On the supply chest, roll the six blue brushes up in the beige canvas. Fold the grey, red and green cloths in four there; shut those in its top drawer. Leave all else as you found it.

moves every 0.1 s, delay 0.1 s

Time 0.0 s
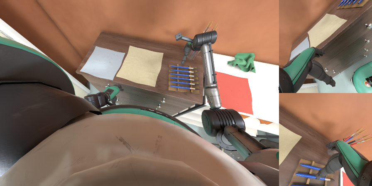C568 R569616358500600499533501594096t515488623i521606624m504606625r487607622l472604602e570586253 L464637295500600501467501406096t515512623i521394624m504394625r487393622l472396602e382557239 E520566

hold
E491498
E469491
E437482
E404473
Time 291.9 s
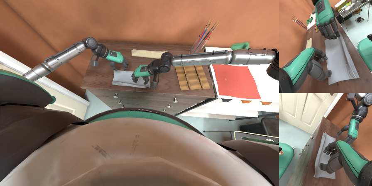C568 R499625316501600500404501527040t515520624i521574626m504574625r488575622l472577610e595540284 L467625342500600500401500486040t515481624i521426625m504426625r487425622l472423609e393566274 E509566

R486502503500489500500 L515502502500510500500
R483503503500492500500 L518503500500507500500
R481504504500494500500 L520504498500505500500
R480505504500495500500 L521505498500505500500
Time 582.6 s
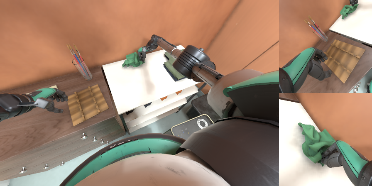C558 R506628406502600499425503566000t515537626i522550626m504550626r487547622l472549609e547556316 L412598291500600500515500401040t515481624i521426625m504426625r487425622l472423609e376534192 E480554

R501504499
Ri499492497m500495498
hold
hold
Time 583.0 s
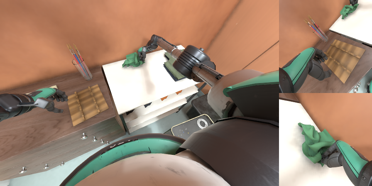C558 R506628406502600499425503566000t515536626i522550625m504549626r487547622l472549609e547557315 L412598291500600500515500401040t515481624i521426625m504426625r487425622l472423609e376534192 E480554

hold
R502500498500500500500
R503496497500501501500
R504491497501501502500
R503487497502501502500t501516495
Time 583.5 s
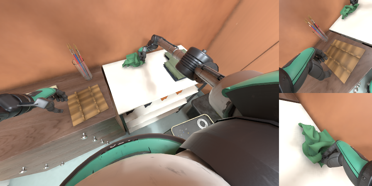C558 R506627405502600499425502566000t515537626i522549625m504548625r487547622l472549609e551558315 L412598291500600500515500401040t515481624i521426625m504426625r487425622l472423609e376534192 E480554

R503486497501502502500
R503486497501502502500
R503487497501501502500 L500500500
R503487497501501502500
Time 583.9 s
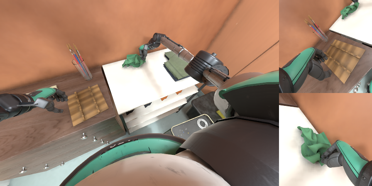C558 R508622404499600501427499568000t515537626i522549625m504548626r487547622l472549609e560560313 L412598291500600500515500401040t515481624i521426625m504426625r487425622l472423609e376534192 E480554

R502489497501501502500
R502492498501501501500
R501495499
hold
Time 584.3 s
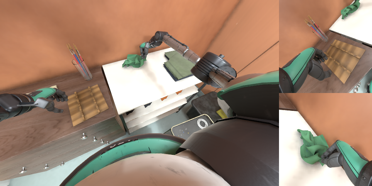C558 R509617403497600503428496569000t515537626i522549625m504548626r487547622l472549609e566560312 L412598291500600500515500401040t515481624i521426625m504426625r487425622l472423609e376534192 E480554

R500500500
hold
R500499499
R501493497501500501500
R502487495501501501500
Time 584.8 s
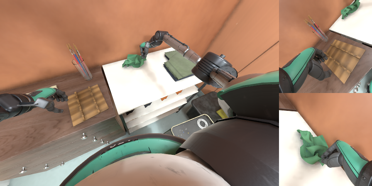C558 R509616403497600503428496569000t515537626i522549625m504548626r487547622l472549609e567560312 L412598291500600500515500401040t515481624i521426625m504426625r487425622l472423609e376534192 E480554

R502482493501502501500
R502479490502502502500
R501475488502503502500
R501472487502503502500
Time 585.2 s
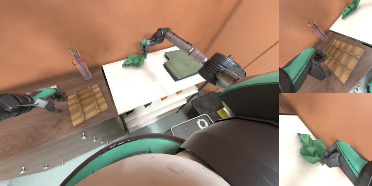C558 R509609400495600505430492571000t515537626i522549625m504548626r487547622l472549609e574560310 L412598291500600500515500401040t515481624i521426625m504426625r487425622l472423609e376534192 E480554

R500471485502503503500e523491494
R500471484502503503500
R499471484502503503500
R499471484502503502500
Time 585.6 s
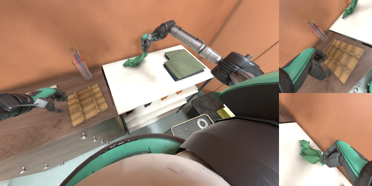C558 R509597394492599509434487574000t515537626i522549625m504548626r487547622l472549609e584556307 L413598291500600500515500401040t515481624i521426625m504426625r487425622l472423609e376534192 E480554

R498472482500503501500
R497471482499503501500
R495471482499503501500
R494471480499503501500
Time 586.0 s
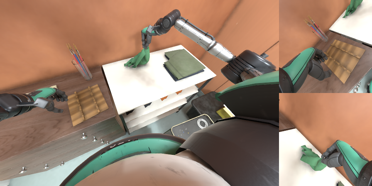C558 R508582385490599511438485577000t515537626i522549625m504548626r487547622l472549609e590552305 L412598291500600500515500401040t515481624i521426625m504426625r487425622l472423609e376534192 E480554

R493471479499504501500
R491472479499504501500
R490474479499503501500
R490476478499503501500
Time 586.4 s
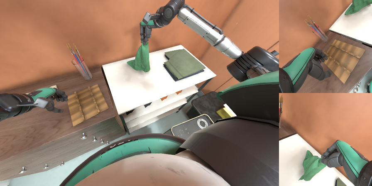C558 R505572378489599511443484580000t515537626i522549625m504548626r487547622l472549609e592550305 L412598291500600500515500401040t515481624i521426625m504426625r487425622l472423609e376534192 E480554

R490478477499503501500
R489480477498503501500
R488483477498503502500
R488485476498503502500
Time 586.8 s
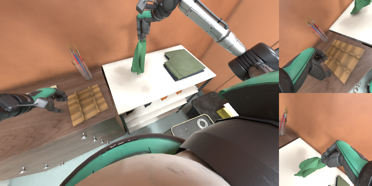C558 R500561366487599510447485584000t515537626i522549625m504548626r487547622l472549609e591548306 L412598291500600500515500401040t515481624i521426625m504426625r487425622l472423609e376534192 E480554

R487487476497503502500e496495504
R486487475497503503500
R484488474497503503500
R483488474497503503500
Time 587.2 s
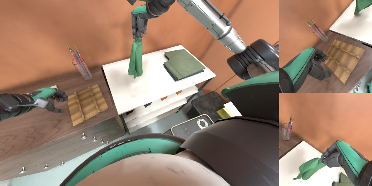C558 R495556357485598508452486586000t515537626i522549625m504548626r487547622l472549609e589547307 L412598291500600500515500401040t515481624i521426625m504426625r487425622l472423609e376534192 E480554

R483489474497503502500
R483491475497503502500
R484493476497502502500
R485495478497502502500
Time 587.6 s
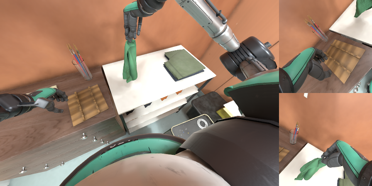C558 R487551344481598504457488589000t515537626i522549625m504548626r487547622l472549609e582547312 L412598291500600500515500401040t515481624i521426625m504426625r487425622l472423609e376534192 E480554

R487496481498502502500
R488497484498501502500
R490498487498501501500
R492499489499501501500
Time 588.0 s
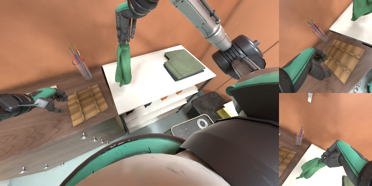C558 R482550337478598502459489591000t515537626i522549625m504548626r487547622l472549609e578547313 L412598291500600500515500401040t515481624i521426625m504426625r487425622l472423609e376534192 E480554

R496499493
hold
hold
hold
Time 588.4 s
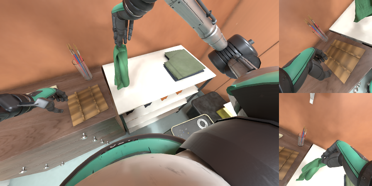C558 R480549334477597501460489591000t515537626i522549625m504548626r487547622l472549609e576547314 L412598291500600500515500401040t515481624i521426625m504426625r487425622l472423609e376534192 E480554

hold
R500498500 L500497500
R500491500e494500499 L500490500e501494498
R500482499e489499497 L500482500e501488497
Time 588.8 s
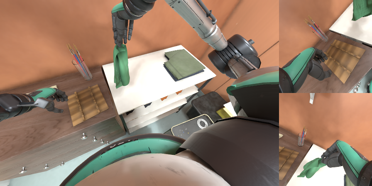C558 R480549334477597501460490591000t515537626i522549625m504548626r487547622l472549609e576547314 L413597291500600500515500401040t515481624i521426625m504426625r487425622l472423609e376534192 E480554

R500476499e487495495 L500477499e502484497
R500477499e489492495 L500477499e502484498
R500481500e491492494 L501481500e502486499
R500489501e493497493 L500488501e502490499
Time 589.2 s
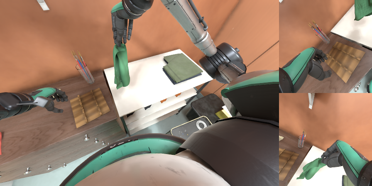C557 R479548336477597501460489591000t515537626i522549625m504548626r487547622l472549609e570553315 L412597293500600500515500401040t515481624i521426625m504426625r487425622l472423609e376536193 E480554

Re493503495 Le501496499
L500501500
R500502500
hold
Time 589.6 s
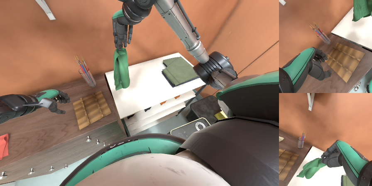C556 R479551337477597501460490591000t515537626i522549625m504548626r487547622l472549609e567559314 L411599294500600500515500401040t515481624i521426625m504426625r487425622l472423609e376539194 E480554

hold
hold
hold
hold
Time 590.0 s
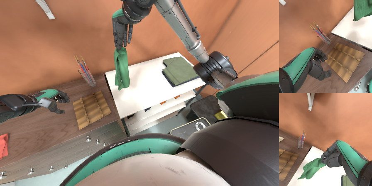C556 R479550337477597501460490591000t515537626i522549625m504548626r487547622l472549609e567559314 L411599294500600500515500401040t515481624i521426625m504426625r487425622l472423609e376539194 E480554

hold
hold
R500499500
hold
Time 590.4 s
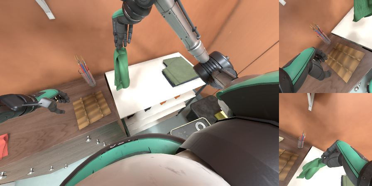C556 R479550337477597501460490591000t515537626i522549625m504548626r487547622l472549609e567559314 L411599294500600500515500401040t515481624i521426625m504426625r487425622l472423609e376539194 E480554

hold
hold
hold
hold
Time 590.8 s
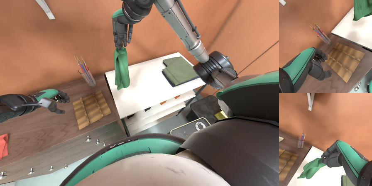C556 R479550337477597501460490591000t515537626i522549625m504548626r487547622l472549609e567559314 L411599294500600500515500401040t515481624i521426625m504426625r487425622l472423609e376539194 E480554

hold
hold
hold
hold
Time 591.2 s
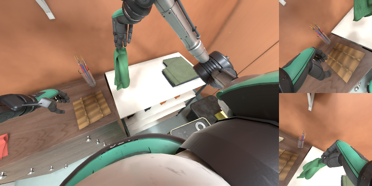C556 R479550337477597501460490591000t515537626i522549625m504548626r487547622l472549609e567559314 L411599294500600500515500401040t515481624i521426625m504426625r487425622l472423609e376539194 E480554

hold
hold
hold
hold
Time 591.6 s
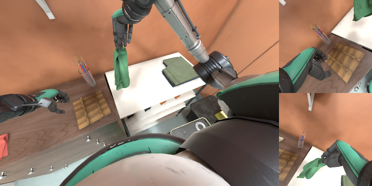C556 R479550337477597501460490591000t515537626i522549625m504548626r487547622l472549609e567559314 L411599294500600500515500401040t515481624i521426625m504426625r487425622l472423609e376539194 E480554

B500502500
B499510500
B498522500
B497532500
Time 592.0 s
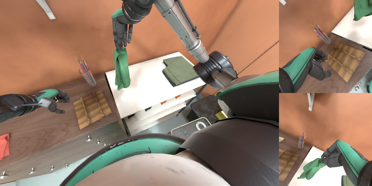C557 R478550337477597501460490591000t515537626i522549625m504548626r487547622l472549609e566558314 L411598294499600500515500401040t515481624i521426625m504426625r487425622l472423609e375539194 E480554

B496536500
B496534500
B498525500
B499512500
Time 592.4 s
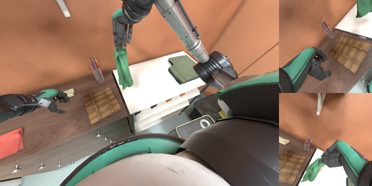C556 R479550337478598501460490591000t515537626i522549625m504548626r487547622l472549609e570559315 L412599294501600501515501401040t515481624i521426625m504426625r487425622l472423609e379539196 E480554

hold
B500499500
B500501500
B500503500
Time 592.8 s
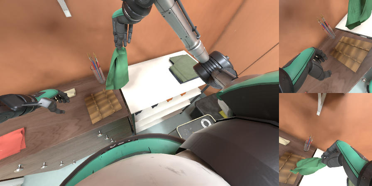C556 R478550337477597501460490591000t515537626i522549625m504548626r487547622l472549609e566558313 L411598294500600500515500401040t515481624i521426625m504426625r487425622l472423609e375539193 E480554

B499505500
B499506501
B499507500
B500507500
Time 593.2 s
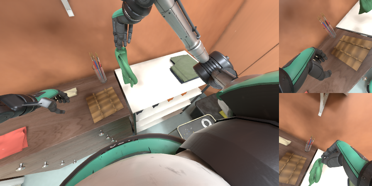C556 R479550337477597501460490591000t515537626i522549625m504548626r487547622l472549609e568559314 L411599294500600500515500401040t515481624i521426625m504426625r487425622l472423609e377539195 E480554

B499508500
B499508500
B499509500
B499510500
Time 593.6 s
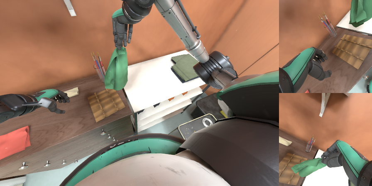C556 R479550337477597501460490591000t515537626i522549625m504548626r487547622l472549609e567559314 L411599294500600500515500401040t515481624i521426625m504426625r487425622l472423609e376539194 E480554

B499510500
B499510500
B499510500
B499511500
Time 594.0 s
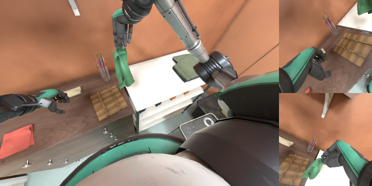C556 R479550337477597501460490591000t515537626i522549625m504548626r487547622l472549609e567559314 L411599294500600500515500401040t515481624i521426625m504426625r487425622l472423609e376539194 E480554

B499511500
B499510500
B499510500
B499510500
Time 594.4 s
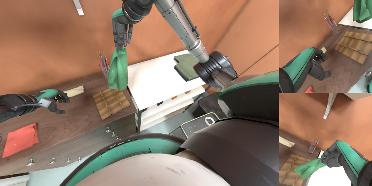C556 R479550337477597501460490591000t515537626i522549625m504548626r487547622l472549609e568559314 L411599294500600500515500401040t515481624i521426625m504426625r487425622l472423609e377539194 E480554

B499510500
B499509500
B499509500
B499508500
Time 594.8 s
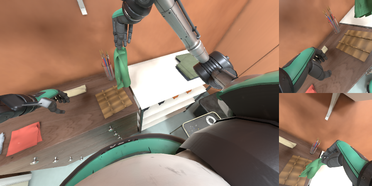C556 R479550337477597501460490591000t515537626i522549625m504548626r487547622l472549609e567559314 L411599294500600500515500401040t515481624i521426625m504426625r487425622l472423609e377539194 E480554

B499507500
B499506500
B500506500
B500505500
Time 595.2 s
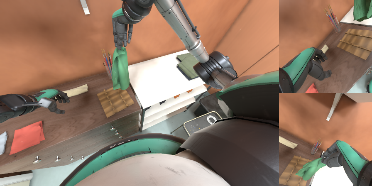C556 R479550337477597501460490591000t515537626i522549625m504548626r487547622l472549609e567559314 L411599294500600500515500401040t515481624i521426625m504426625r487425622l472423609e376539194 E480554

B500504500
hold
B500501500
hold
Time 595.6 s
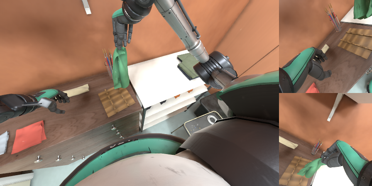C556 R479550337477597501460490591000t515537626i522549625m504548626r487547622l472549609e567559314 L411599294500600500515500401040t515481624i521426625m504426625r487425622l472423609e376539194 E480554

hold
B500501500
L500500500
B500502500
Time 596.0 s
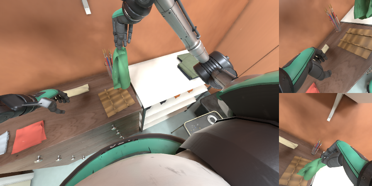C556 R479550337477597501460490591000t515537626i522549625m504548626r487547622l472549609e567559314 L411599294500600500515500401040t515481624i521426625m504426625r487425622l472423609e376539194 E480554

hold
B499502500
B499502500
B500503500
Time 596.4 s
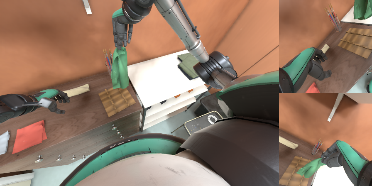C556 R479550337477597501460490591000t515537626i522549625m504548626r487547622l472549609e567559314 L411599294500600500515500401040t515481624i521426625m504426625r487425622l472423609e376539194 E480554

B500503500
B500503500
B499503500
B499504500
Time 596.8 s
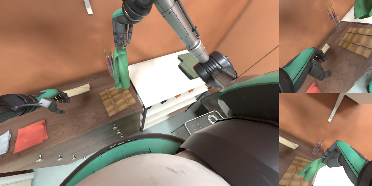C556 R479550337477597501460490591000t515537626i522549625m504548626r487547622l472549609e567559314 L411599294500600500515500401040t515481624i521426625m504426625r487425622l472423609e376539194 E480554

B500504500
B500505500
B499505501
B499505500
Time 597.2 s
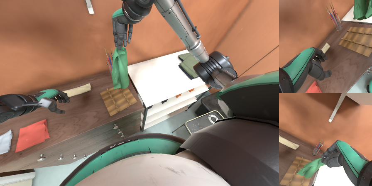C556 R479550337477597501460490591000t515537626i522549625m504548626r487547622l472549609e567559314 L411599294500600500515500401040t515481624i521426625m504426625r487425622l472423609e376539194 E480554

B500504500
B500505500
B500505500
B500506500
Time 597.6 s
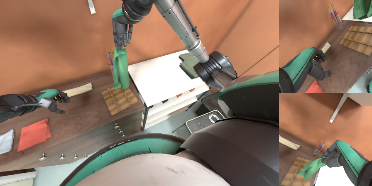C556 R479550337477597501460490591000t515537626i522549625m504548626r487547622l472549609e567559314 L411599294500600500515500401040t515481624i521426625m504426625r487425622l472423609e376539194 E480554

B500506501
B500506501
B500506501
B500506500
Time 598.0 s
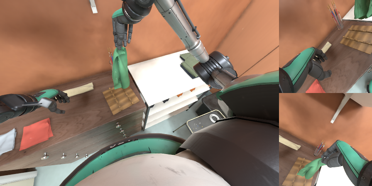C556 R479550337477597501460490591000t515537626i522549625m504548626r487547622l472549609e567559314 L411599294500600500515500401040t515481624i521426625m504426625r487425622l472423609e376539194 E480554

B500506500
B500505500
B500505501
B500506501
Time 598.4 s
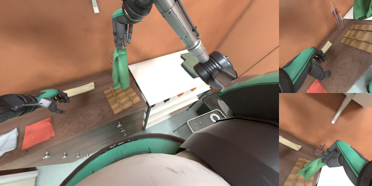C556 R479550337477597501460490591000t515537626i522549625m504548626r487547622l472549609e567559314 L411599294500600500515500401040t515481624i521426625m504426625r487425622l472423609e376539194 E480554

B500506500
B500505500
B500505500
B500505501
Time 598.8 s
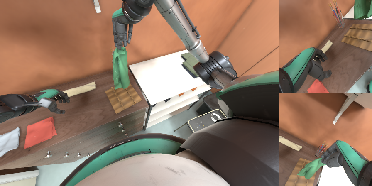C556 R479550337477597501460490591000t515537626i522549625m504548626r487547622l472549609e567559314 L411599294500600500515500401040t515481624i521426625m504426625r487425622l472423609e376539194 E480554

B500504500
B500504500
B499504500
B499504501
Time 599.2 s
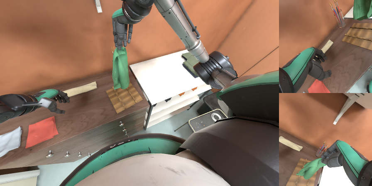C556 R479550337477597501460490591000t515537626i522549625m504548626r487547622l472549609e567559314 L411599294500600500515500401040t515481624i521426625m504426625r487425622l472423609e376539194 E480554

B499503500
B499503499
hold
B499502499
